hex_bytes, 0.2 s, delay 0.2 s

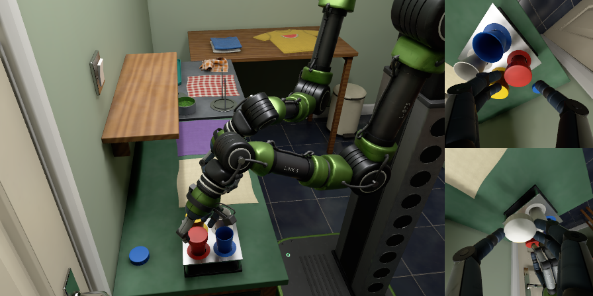R -19 646 740, -24 90 -37, 83 -1 -55, 45, tips 0 -30 145, 12 32 147, -12 31 147. L -65 662 593, -18 97 16, -66 1 -75, 56, tips 0 36 145, 12 -37 146, -12 -36 147. Base. Camera 800, 0 58 82, 100 1 0

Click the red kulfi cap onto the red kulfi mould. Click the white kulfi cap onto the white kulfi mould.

7778838277DF80A803C2E80080080080080080080080080098F80A71F7F97FE7E7822800800800800800800800800800800800800
